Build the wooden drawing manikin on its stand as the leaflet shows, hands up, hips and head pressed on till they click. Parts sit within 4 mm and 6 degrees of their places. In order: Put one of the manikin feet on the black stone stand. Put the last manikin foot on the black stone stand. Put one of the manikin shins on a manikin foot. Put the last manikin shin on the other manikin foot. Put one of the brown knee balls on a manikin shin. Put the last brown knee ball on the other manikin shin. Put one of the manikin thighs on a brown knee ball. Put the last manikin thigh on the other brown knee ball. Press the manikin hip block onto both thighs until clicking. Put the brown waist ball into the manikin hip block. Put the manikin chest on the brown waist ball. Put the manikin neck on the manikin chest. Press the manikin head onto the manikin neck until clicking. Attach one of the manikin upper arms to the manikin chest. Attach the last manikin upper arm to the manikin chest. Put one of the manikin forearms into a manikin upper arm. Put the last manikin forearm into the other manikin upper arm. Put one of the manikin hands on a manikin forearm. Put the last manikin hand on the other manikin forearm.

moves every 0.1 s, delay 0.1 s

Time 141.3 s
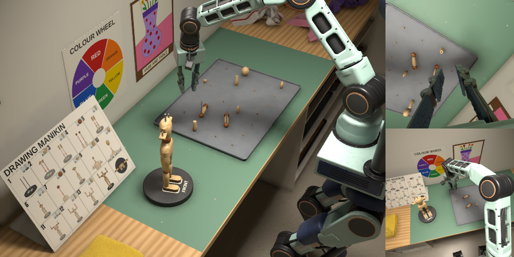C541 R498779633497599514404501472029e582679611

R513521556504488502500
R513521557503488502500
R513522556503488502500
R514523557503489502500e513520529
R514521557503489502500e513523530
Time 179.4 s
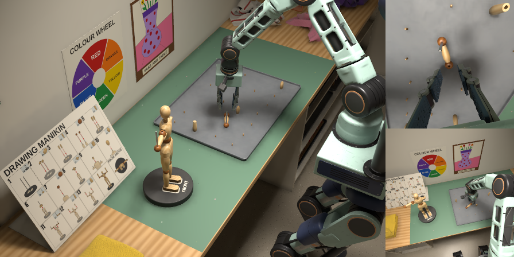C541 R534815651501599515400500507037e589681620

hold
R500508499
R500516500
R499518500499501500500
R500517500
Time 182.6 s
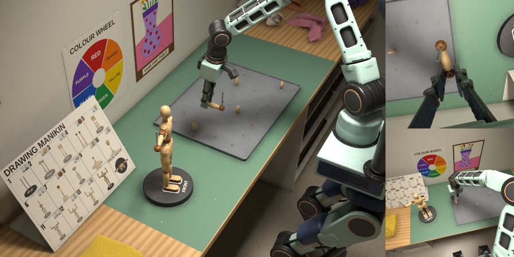C541 R513783617487599506466501406021e599671615

R481475471499463500500
R481475471500463500500
R481475470500463500500
R480474470500463500500e485513508
R480474469500464500500e481515506
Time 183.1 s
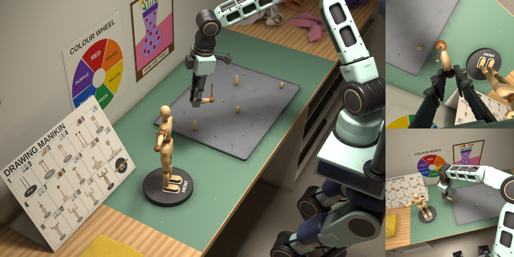C541 R503769600488599496535500406021e596675618

R480473468500464500500
R478471466500464500500
R477469465500464500500
R478471465500468500500
R479474467500473500500
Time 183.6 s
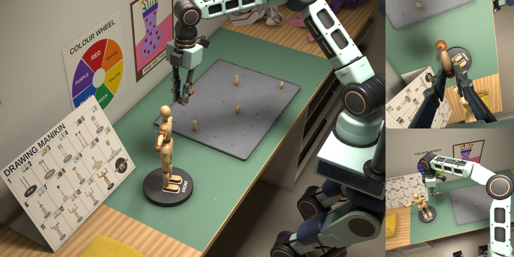C541 R492753582494599489586500450021e582683617

R481480471500479501500
R485489477500485501500
R491500486500489500500
R495510493500493500500e492510500
R498509498
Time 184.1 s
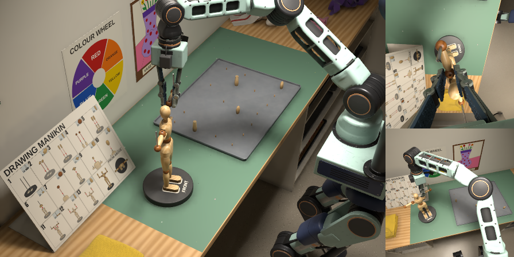C541 R484747569498599487598499480021e569688606

hold
hold
hold
hold
R500502500
R500504500500499500500
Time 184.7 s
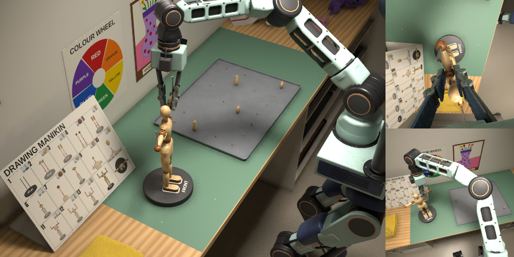C541 R484749569498599487598500481021e568690607

R500506500
R500506500
R500505500
R500505500
R500505500
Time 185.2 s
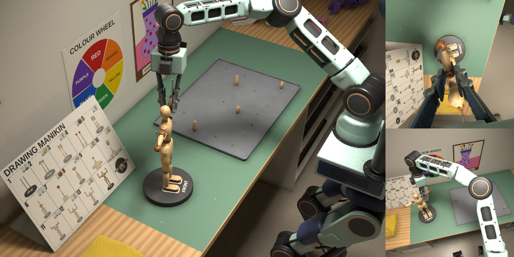C541 R484752569498599487598500482021e568690608

R500505500
R500505500
R500506500
R500506500
R500505500
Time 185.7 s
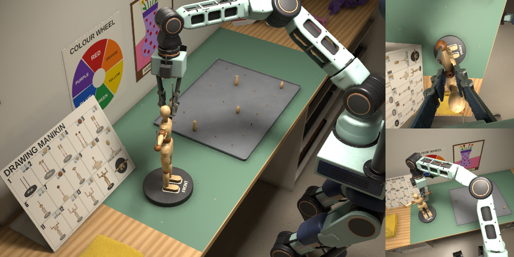C541 R484755569498599487598500482021e568691609

hold
hold
hold
R500504500
R500508500
hold
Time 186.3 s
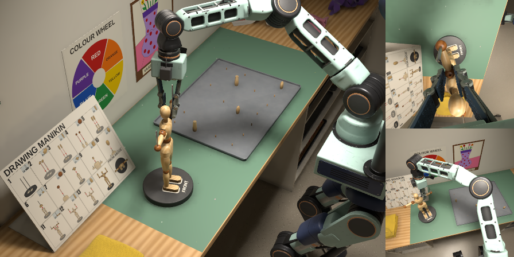C541 R484757569498599487598500482021e568692609

hold
hold
R500500500500500500513
hold
hold
hold
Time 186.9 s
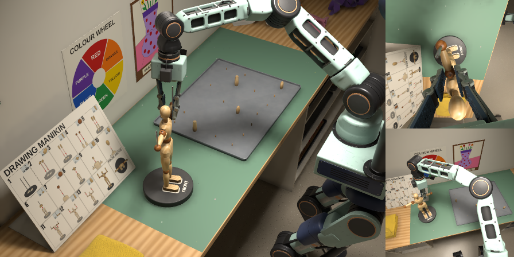C541 R484758569498599487598500482028e568692610

hold
hold
R502497511
R504494524
R507490535
R509490541500501500500e515499518
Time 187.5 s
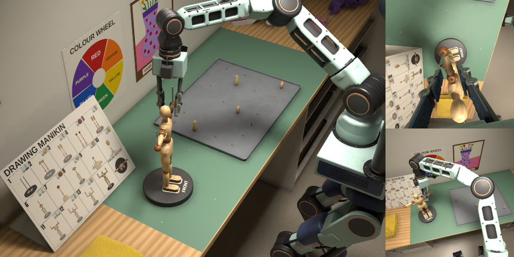C541 R485757574498599487598500482034e569691612

R511499545500505500500
R512514545499511500500
R514530542498519501500
R515543538497525501500
R516549535496529502500e528504526
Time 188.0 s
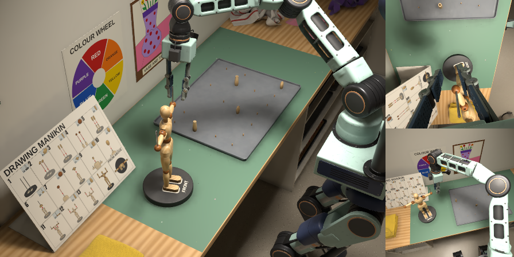C541 R490761598495599486594500465034e581691624

R516550535496533502500e528504523
R516549535497534503500e525502518
R515549533498532503500e521501513
R514547531498528503500e516502510
R513542529499524503500e511502508
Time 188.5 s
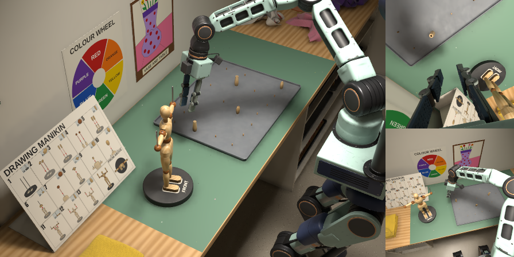C541 R498789617482597487558500418034e594692635

R511535525500519502500
R509529521500514502500
R507523516500509501500
R506516511500506501500
R503508505
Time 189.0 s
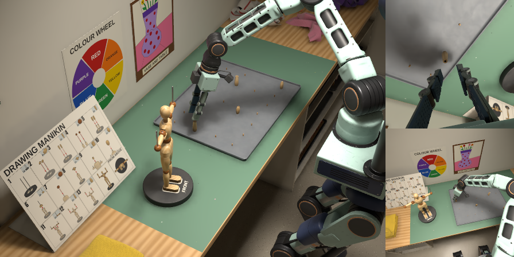C541 R504807630474596493528500404034e597695639

R501502502
hold
hold
R500511500
R500523500
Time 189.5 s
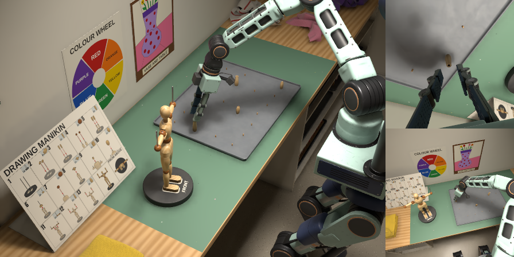C541 R504810632473596493526501403034e598695639

R500529500
R500528500
R501523500
R500516499e496510503
R500507500
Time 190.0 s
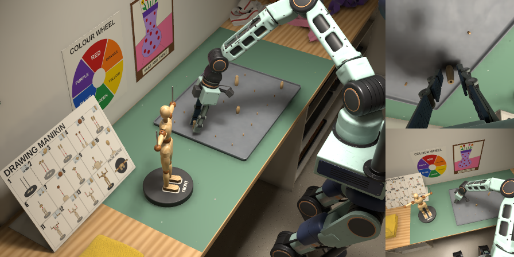C541 R504824632474596493526500403034e592702640

hold
hold
R500500500500500500466
hold
hold
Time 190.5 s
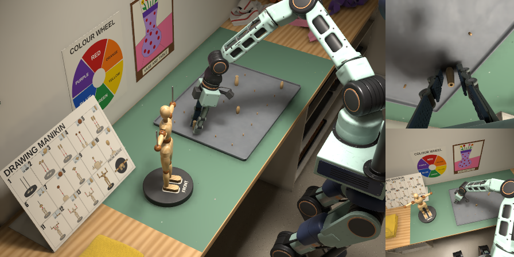C541 R505825632474596493526500403029e592703641

hold
hold
hold
hold
hold
R500491500
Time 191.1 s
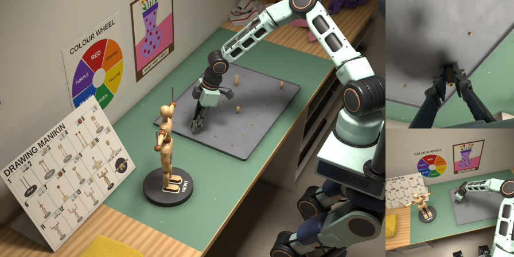C541 R505825632474596493526500403016e592703641

R500481498
R499470493500501500500
R499464485500502500500
R497460471500503499500
R496459460500504499500
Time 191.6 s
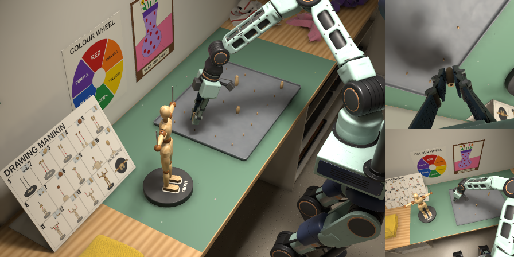C541 R504811627473596494524501403016e595695638

R495459453501505500500e498467470
R496460452501505500500e499469469
R496461452500506500500
R495461452500506500500
R495461452500506500500
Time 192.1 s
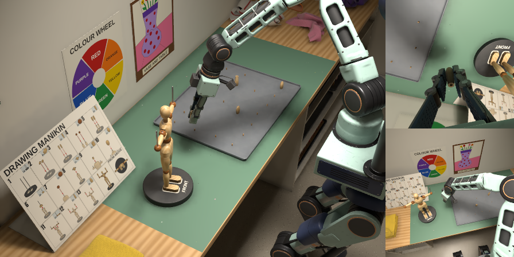C541 R502788601472596499513503401016e595676620

R495460451500506500500
R495461452500507500500
R495460451500507500500e500487470
R495460451501506500500e499490472
R495461452501506500500
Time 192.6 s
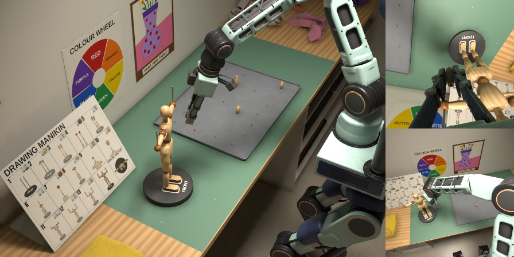C541 R500766574472596503500504400016e596665601

R493461452500507500500
R491462452500506500500
R487463452501505500500
R483465453501505500500
R477470458500505500500
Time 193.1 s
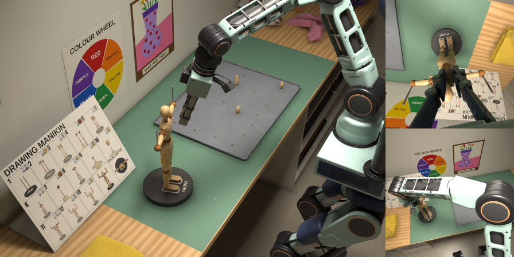C541 R496744547472596508489505401016e592663587

R473477465500504500500e465518482
R471486475500503500500e466520484
R472493483500502501500e472520484
R477497490e480516487
R483499495
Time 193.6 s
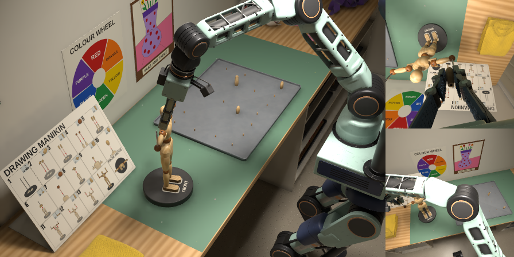C541 R482735532474596510482505402016e574672576

R490500498
hold
hold
R500499500
R500499500500501500500
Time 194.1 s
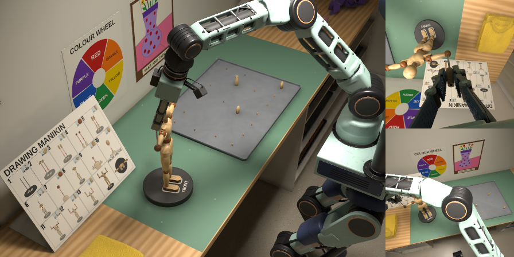C541 R479735531473596510483505402016e570675573

R500500500
hold
hold
R500502500
R500504500
R499505500
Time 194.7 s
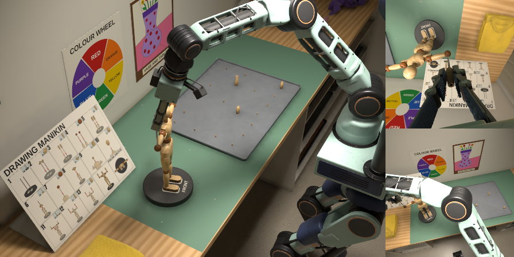C541 R479735531473596510482505402016e570675573

R499505500
R500506500
R500505501
R500505501
R500505500
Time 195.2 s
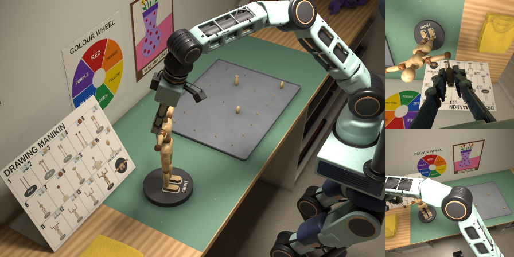C541 R478738531473596510482505402016e570676573

R500505500
R500504500
R500503500
hold
hold
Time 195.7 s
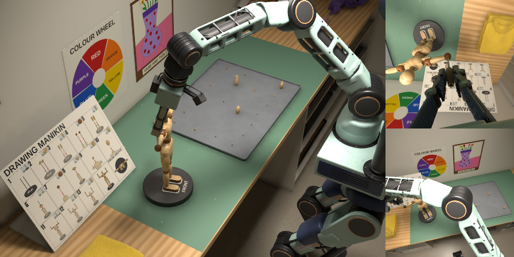C541 R478740531473596510482505402016e570676574

hold
R500509501
R501518501
R500523502
R501523501
R501519501
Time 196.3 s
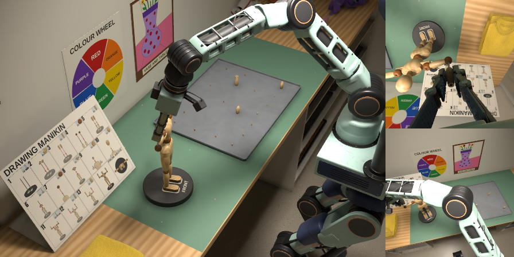C541 R478747532473596510482506402016e570676575

R500513501
R500507501
hold
R500500500
hold
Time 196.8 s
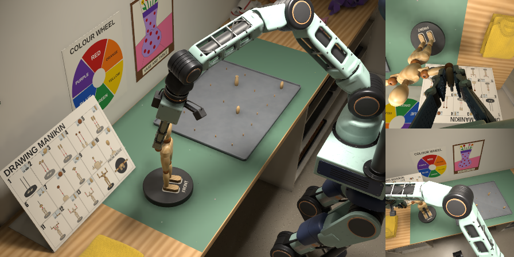C541 R479753532473596510482505402016e569677575

R500500500500500500513
hold
hold
hold
hold
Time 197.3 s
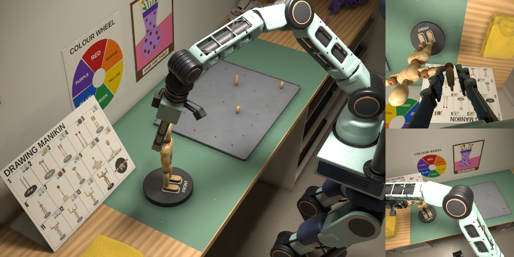C541 R479753532473596510482505402030e569677575

hold
R511497498e506494505
R521494497
R526494502
R524499511
R521506526499500499500
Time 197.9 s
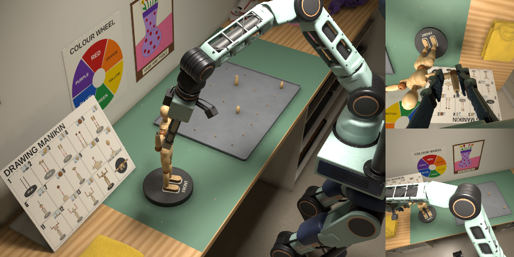C541 R487751532472595510482505402030e574672578

R518512540
R518516550e524490524
R520518554499500498500
R521519557499501498500
R521519558500501498503
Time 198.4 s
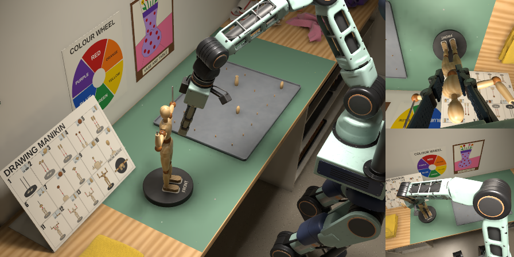C541 R497759557474596509482504402030e588665589

R520519556500501498500
R520519556499501498500e518498521
R521520557499501498500e517501523
R520519557500501498500e516502521
R520519557500501498500e514504521
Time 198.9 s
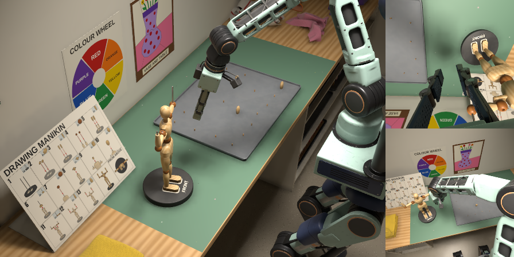C541 R508770589477597508480503402033e600662600

R520519557500501498500e513506522
R521519557499502498500e513508524
R521519557e512510525
R521519558500501499500e512511526
R520519557500501498500e511514526
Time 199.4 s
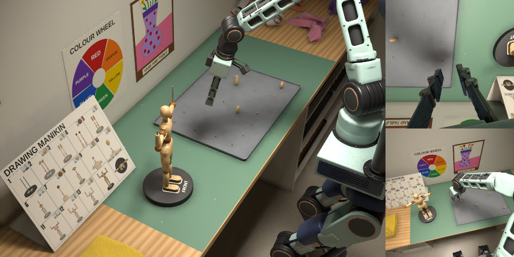C541 R519781621480598507478502402033e608666613

R520519556500501498500e510516527
R521520557500501498500
R521520558499502499500
R520519557500501499500
R521519557500501499500
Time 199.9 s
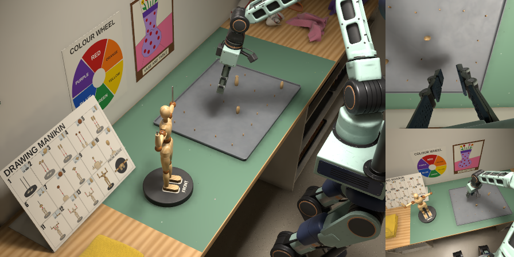C541 R530792653483598505476501403033e614676629

R520519557500501498500e511526526
R520519557e510529526
R520519557500501499500
R519518553
R517516547500501499500
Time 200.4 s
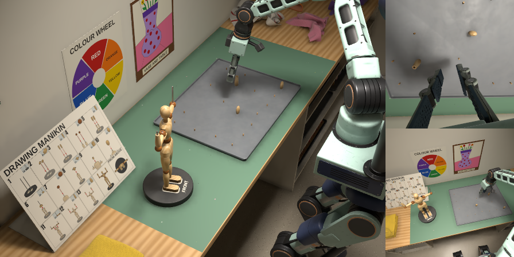C541 R540802684486599504475500403033e619691643

R515514541
R512511534
R509508526
R506506518
R502503509
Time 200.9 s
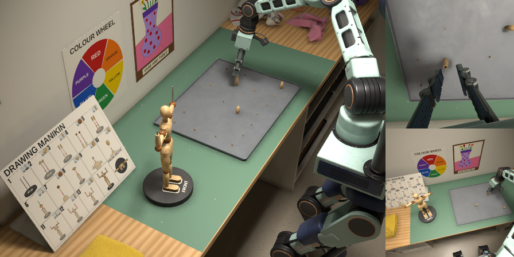C541 R547808703487599503475500403033e620703650

Re502503501
hold
hold
R500511500
R500523500
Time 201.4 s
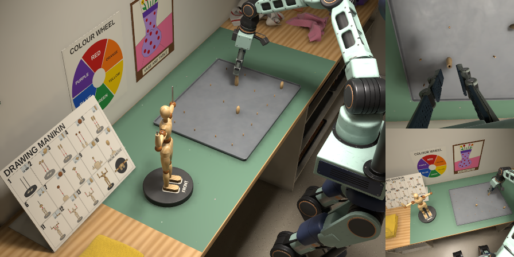C541 R547809704487599504475500403033e620705651

R500529500
R500528499
R500522500
R500516500
R500508500
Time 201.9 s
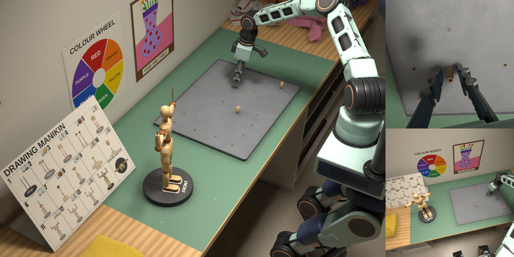C541 R547823704487599504475500403033e618712654

hold
hold
R500499500500501499467
hold
R500500500500500500500
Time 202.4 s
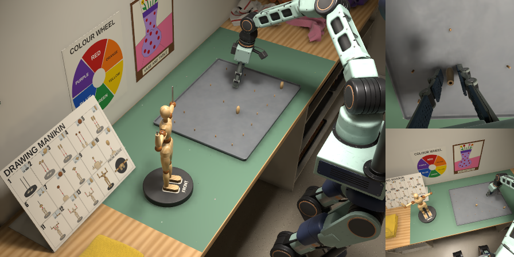C541 R547824704488599504474501403031e617713654

hold
hold
hold
hold
hold
R500491500
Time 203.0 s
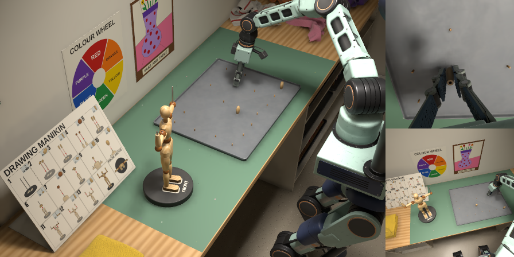C541 R547824704487599504474501403016e618713654

R499481499
R496471493e505484495
R492465485
R486463473
R479464461499499500500
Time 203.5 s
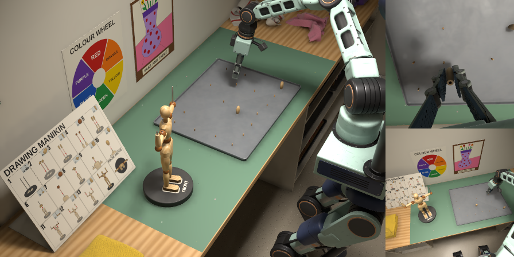C541 R545811700487599504474501403016e619705651

R476465456
R475466454498499500500
R475466453e493475481
R476467453499499500500e493477481
R475467452499498500500
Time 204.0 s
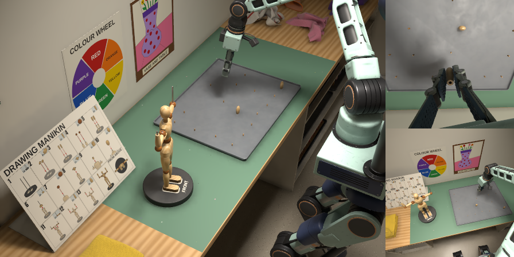C541 R532792675487599503475500403016e616688640

R475467453
R475467453498499500500
R475467454498499500500
R475466454e490486482
R475466453499498500500
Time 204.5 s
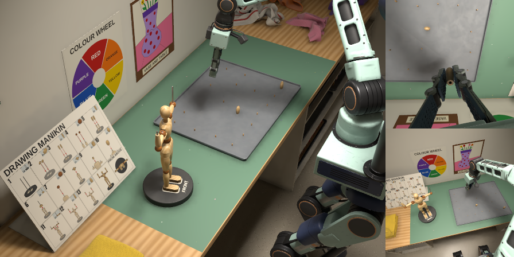C541 R519773649486599502477499403016e610676628

R475466453
R475467453499499500500
R475467453499499500500
R475467454499499501500e485496484
R475467454499499501500
